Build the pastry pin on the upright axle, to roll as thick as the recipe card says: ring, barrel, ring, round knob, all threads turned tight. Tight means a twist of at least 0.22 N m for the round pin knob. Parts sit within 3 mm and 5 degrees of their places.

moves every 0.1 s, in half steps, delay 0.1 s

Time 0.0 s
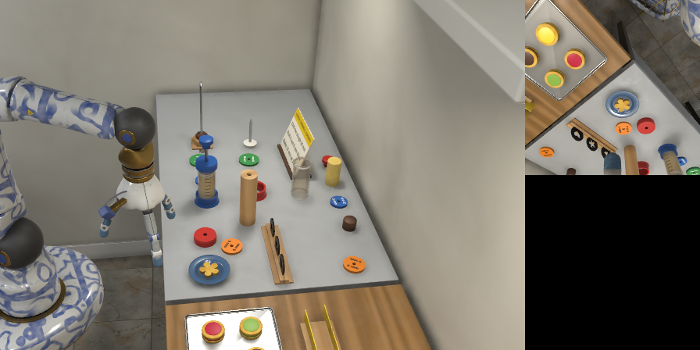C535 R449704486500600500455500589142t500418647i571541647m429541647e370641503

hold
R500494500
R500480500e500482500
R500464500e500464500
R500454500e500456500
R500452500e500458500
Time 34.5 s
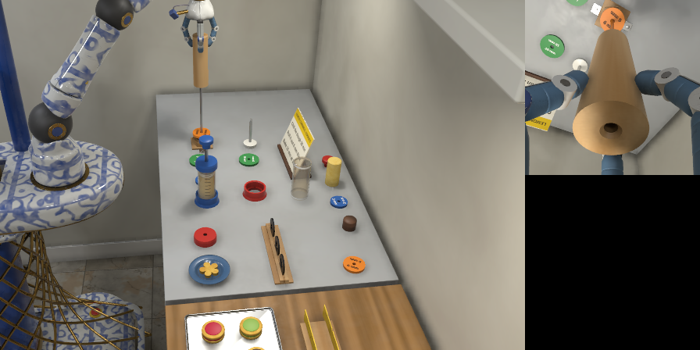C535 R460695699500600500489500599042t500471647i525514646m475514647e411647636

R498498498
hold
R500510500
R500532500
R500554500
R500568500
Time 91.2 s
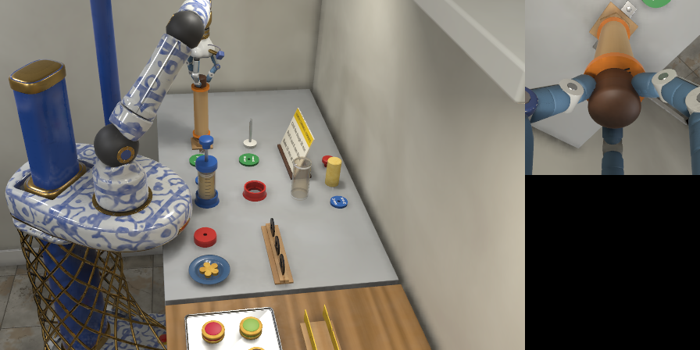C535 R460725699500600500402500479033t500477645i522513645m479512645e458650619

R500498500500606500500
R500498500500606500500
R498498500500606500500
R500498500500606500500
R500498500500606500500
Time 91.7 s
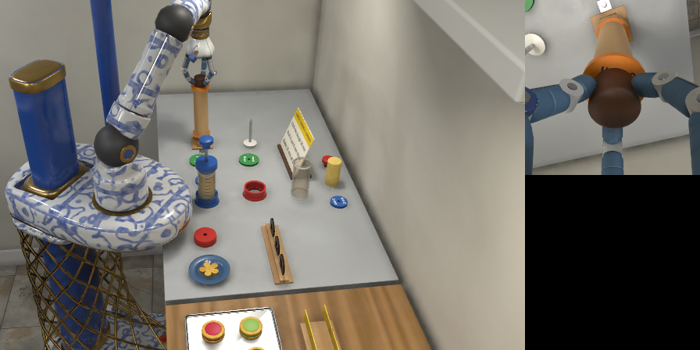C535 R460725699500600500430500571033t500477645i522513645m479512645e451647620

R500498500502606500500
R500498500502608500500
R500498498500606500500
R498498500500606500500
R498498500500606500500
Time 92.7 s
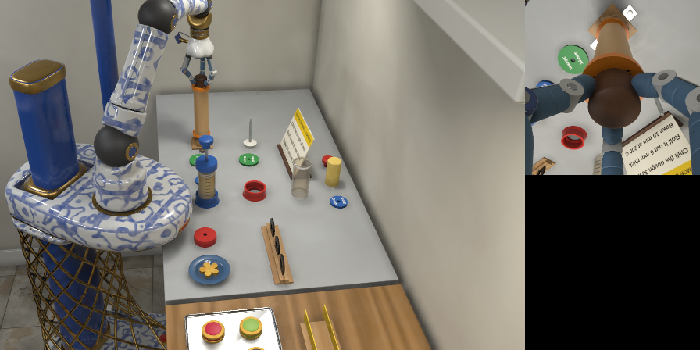C535 R460725699500600500595500532033t500477645i522513645m479512645e440644623

R500498500500606500500
R500498500500606500500
R498498498500606500500
R500498498500606500500
R500498500500606498500
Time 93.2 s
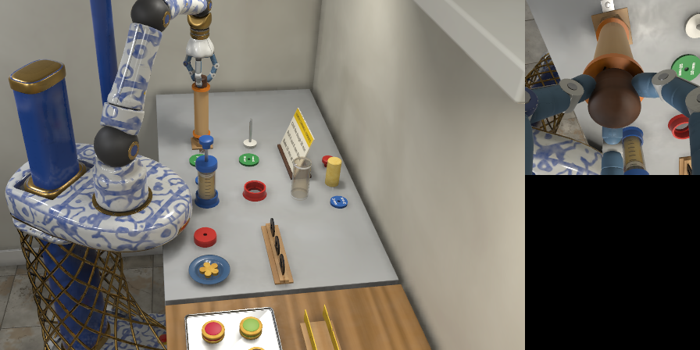C535 R460725699500600500578500438033t500477645i522513645m479512645e436643624

R500498500500606498500
R500498500500606500500
R498498500502600500500
R498498498500560500500
R500498498500520500500i466483477m532482478
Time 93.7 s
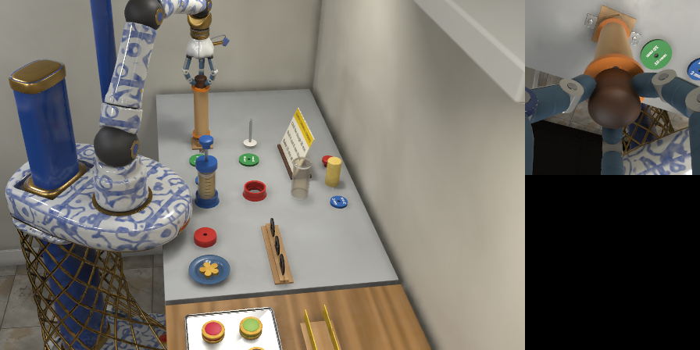C535 R460726699500600500491500400033t500477645i522513645m479512645e432643626

R500498500
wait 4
R498496498
hold
hold
R500496500
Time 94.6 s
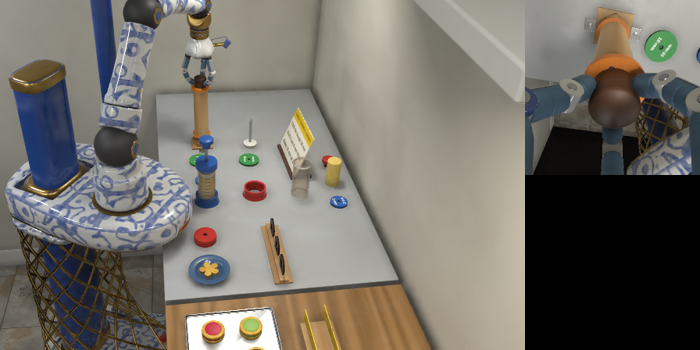C535 R460725699500600500482500402033t500477645i522513645m479512645e431643625

hold
Rt500513494i481490491m518490491
R502496500500498500500t500499500i499500500m501500500
R502496500500482500500i501500500m499500500
R500498500500456500500t500499500i501501500m499501500
R500498498500430500500t500499500i501501500m499501500
R500500498500408500500t500498500i502501500m499501500
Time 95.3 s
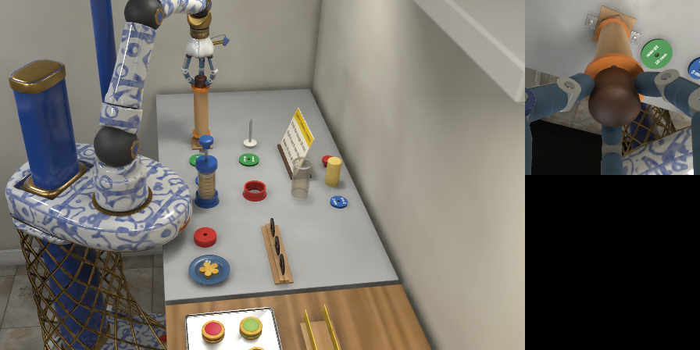C535 R460725699500600500505500400038t500475646i524515646m476513646e432643625

R500500500500394500500m499501500
R500500500500390500500i500500499
R500500500498390500500t500498500i500500499
R500500500498388500500i501500500
R500500500500390500500t500497500m499501500
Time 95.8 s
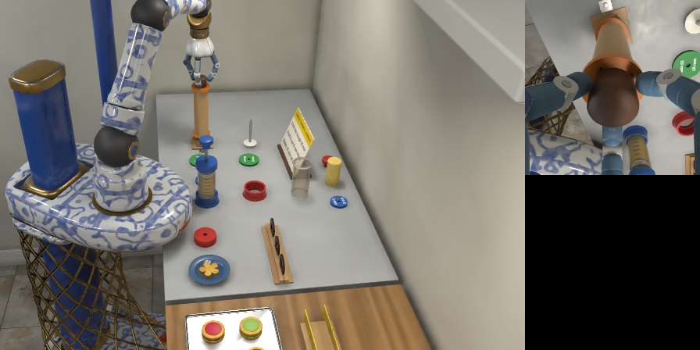C535 R460725699500600500587499450041t500472646i525515645m475514646e436644624

R500498498500390502500
R500498498500390502500t500498501
R500500500500390500500i501500501m499501501
R500500500500390500500
R500500500500390500500m499500500
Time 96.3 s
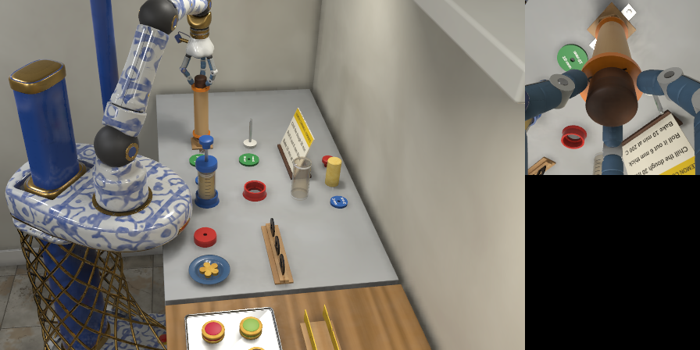C535 R460725699500600500586500551045t500469647i526515646m474515647e441644622

R500500500500390500500
R500500500500390500500
R500498500498390500500
R500500500498390500500
R500500500500390500500
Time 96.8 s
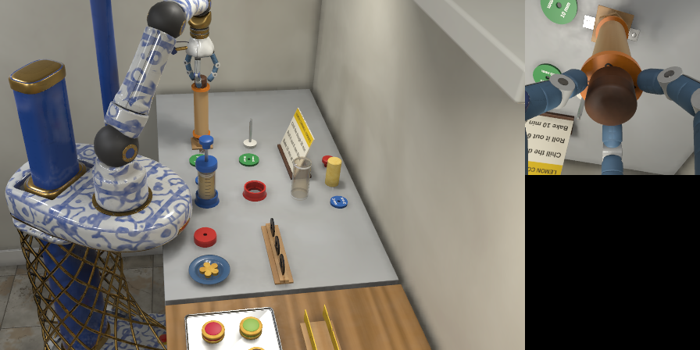C535 R460725699501600500500500600046t500469647i527515647m473515646e447645621

R500498498500390500500
R500500498500414500500
R500500500500460500500
hold
hold
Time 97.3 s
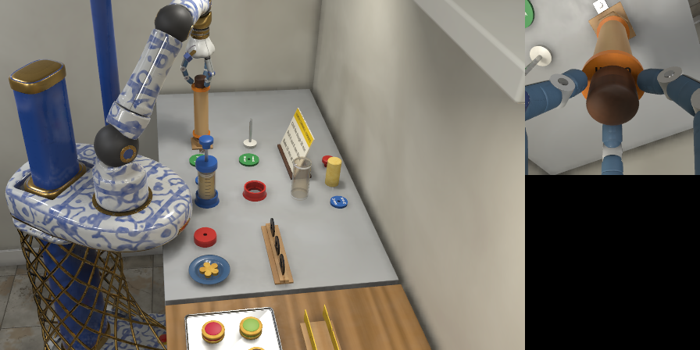C535 R460725699500600500435500576046t500469647i527515647m473515646e452647620

hold
R500500500500502502500t500505500i495497500m504498500
R498500500500504502500m508496500
R498500500500508500500t500505500i495497500m504498501
R500500500500514500500t500501500i495497500m504498500
R500500500500540500500t500506498i492496497m506496497
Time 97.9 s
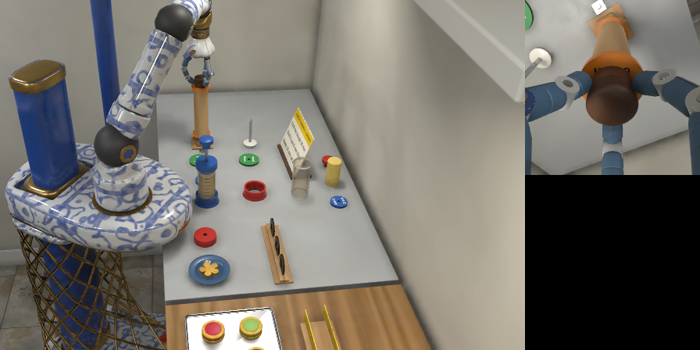C535 R460725699500600500438500578037t500473647i523513647m478513647e451647620

R500500500500564500500t500518492i478488488m521487488
R500500500500570500500t500524489i472485483m527484484
R500500500500566500500t500525487i470484480m529483481
R500498500500562500500t500527485i467482477m531481478
R498498500500560500500t500528484i466481475m533480476
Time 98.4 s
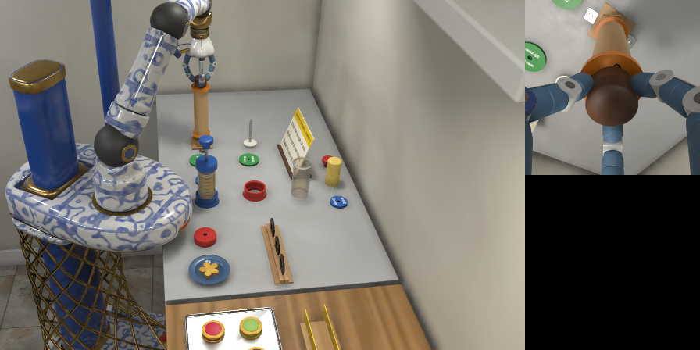C535 R460725699500600500485500599033t500475646i521512646m479512646e448646621

R500498500500560500500t500528485i465480475
R500498500500560500500i465480474m534479474
R500498500500560500500t500528485
R500500498500560500500
R500500498500560500500
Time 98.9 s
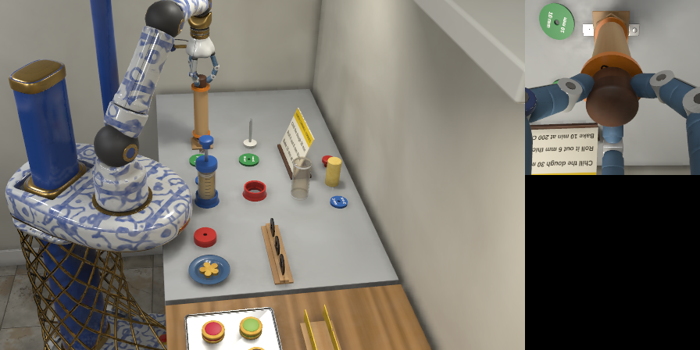C535 R460725699500600500541500591032t500476646i521512646m480513646e445645621

R500498500500558500500
R500498500500558500500
R498500500500560500500
R498500500500560500500
R500500500500558500500
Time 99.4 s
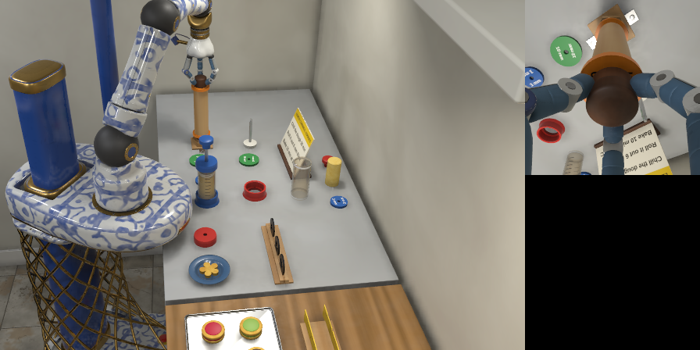C535 R460725699500600500584500555032t500476646i521512646m480513646e442644622

R500500500500560500500
R500500500500560500500
R498500500500560500500
R500500500498560500500
R500500500498560500500i464481474m532477475
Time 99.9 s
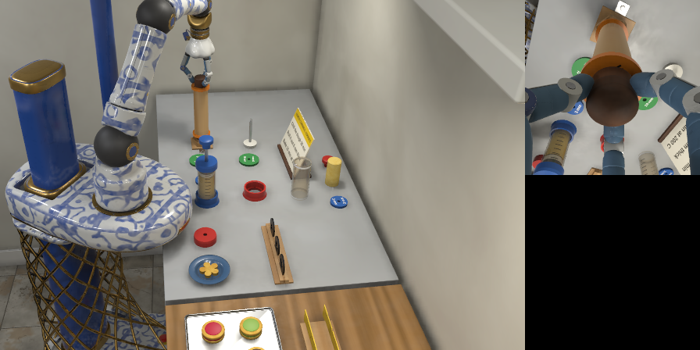C535 R460725699500600500600500501032t500476646i521512646m480513645e440644623

R500500500500558500500
R500500498500544500500
R500500498500528500500
R500500500500522500500i462484474m530476476
R500500500500500500500
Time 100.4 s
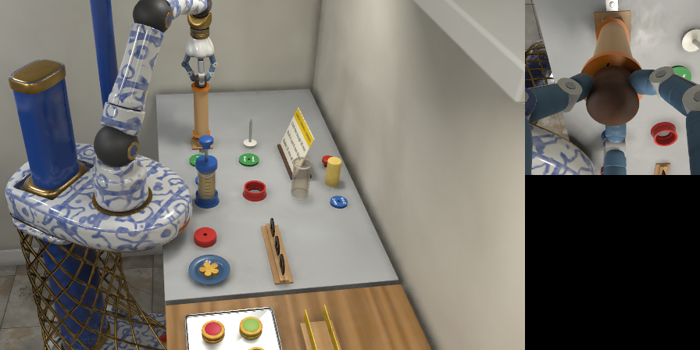C535 R460725699500600500591500459032t500476646i523510646m482514645e438644624

hold
Ri461484474m529475476
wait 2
Rt500526487i465483477m529479478
R500496500t500512495i482493492m513489493
R500484500t500499500i499500500m500500501
R500466500i500501500m499500500
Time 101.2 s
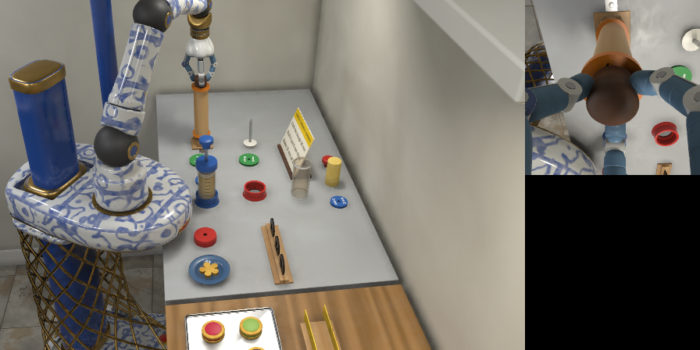C535 R460725699500600500591500459033t500475646i523511646m481514645e438644623

R500436500t500499500i501501500m499500500
R498416498t500498500i502501500m499501499
R500410500t500493500i507504500m492503500
R500412500t500487500i511507500m487506500
R500428500t500485501i512509500m485507501
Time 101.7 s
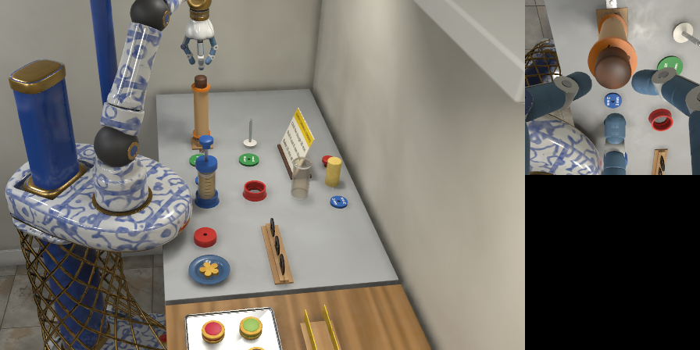C535 R460708699500600500591500459039t500472646i525513647m479515646e436642621

R500450500t500490501
R500476500i505504500m493503500
hold
hold
hold
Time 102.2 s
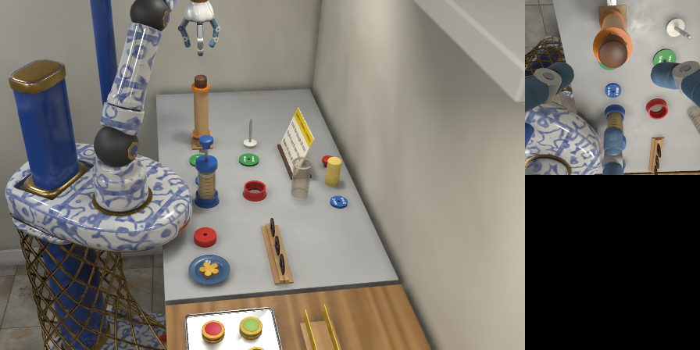C535 R460696699500600500591500459069t500458647i537521647m463522646e436642622

hold
hold
hold
R502502500
hold
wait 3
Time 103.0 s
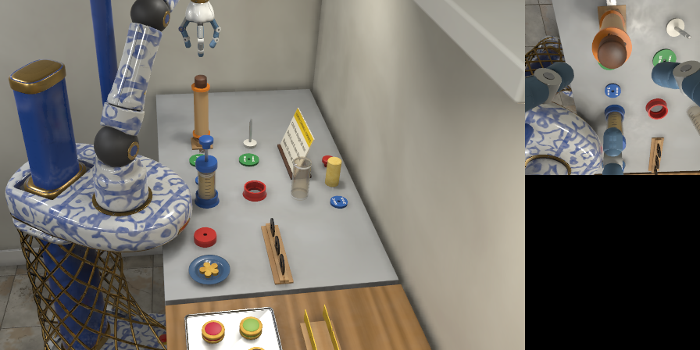C535 R460697699500600500591500459070t500458647i537521647m463522646e437643622

hold
hold
hold
hold
hold
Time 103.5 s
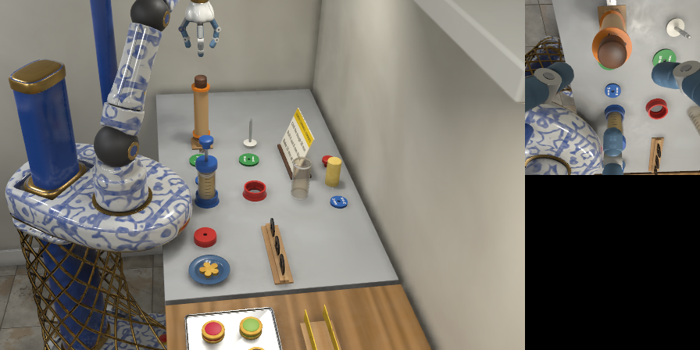C535 R460697699500600500591500459070t500458647i537521647m463522646e437642622

done
